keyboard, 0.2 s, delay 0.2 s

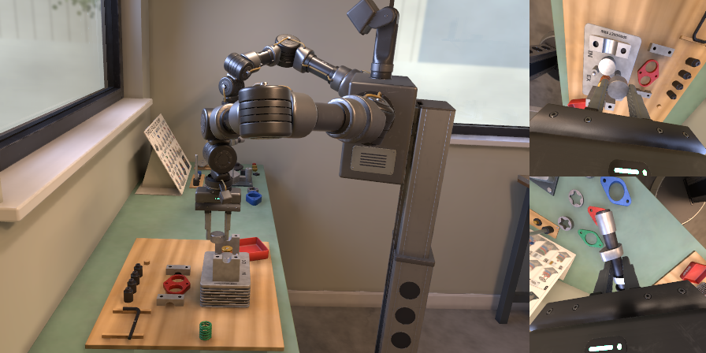R -109 407 1704, 0 100 0, 78 0 -62, 18. L -91 500 1073, 0 100 0, -100 0 -5, 34. Base. Camera 1533, 2 30 95, 100 -6 0

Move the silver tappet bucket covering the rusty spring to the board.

R> x10 L> a24 f35 s33 x12
